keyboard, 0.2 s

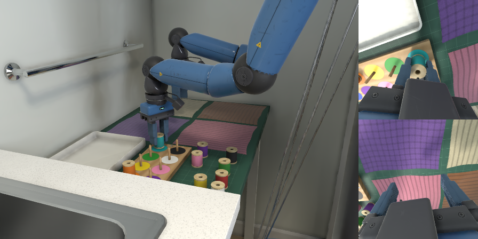R -5 324 1115, 0 100 0, 27 0 96, 94. L -76 388 879, 0 100 0, 78 0 63, 30. Base. Camera 437, -1 35 94, 100 3 0

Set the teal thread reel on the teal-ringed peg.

L> f3 x3
